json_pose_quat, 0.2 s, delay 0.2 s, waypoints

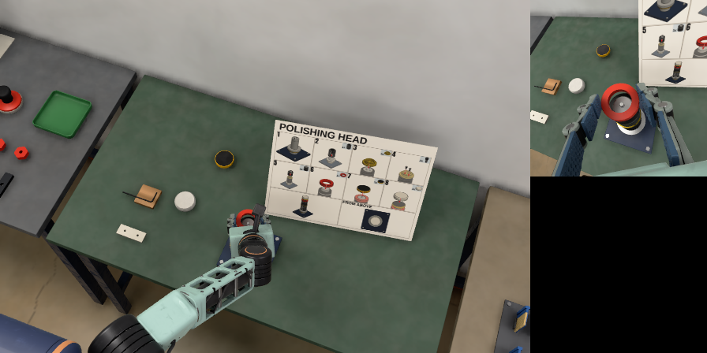R 460 -121 226, 66 22 -72, 31 -95 -1, 58. Base. Camera -153 -289 1614, 47 10 -88, 20 -98 0
{"arm": {"position": [0.460, -0.121, 0.226], "rotation": [0.061, -0.916, -0.142, -0.370], "gripper": 0.058}, "base": [0.000, 0.000, 0.000]}

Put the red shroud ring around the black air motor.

{"arm": {"position": [0.460, -0.121, 0.224], "rotation": [0.060, -0.917, -0.142, -0.369], "gripper": 0.050}}
